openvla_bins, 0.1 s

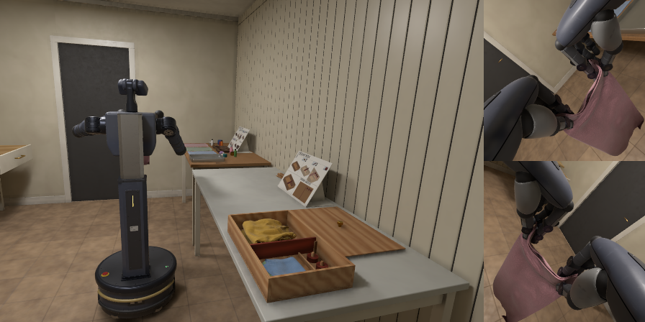R -772 -209 2304, -21 93 31, -81 -35 48, 0, tips 13 40 122, 21 48 125, 4 50 126, -12 47 122, -28 49 109. L -855 -204 2265, -2 91 40, -10 40 -91, 0, tips 13 -43 125, 21 -54 127, 3 -52 128, -13 -47 121, -28 -49 109. Base. Camera 605, 4 -98 -21

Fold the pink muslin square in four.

128 128 128 128 128 128 0 128 128 128 128 128 128 128 128 128 128 128 128 128 128 128 128 128 128 128 128 128 0 128 128 128 128 128 128 128 128 128 128 128 128 128 128 128 108 128 127
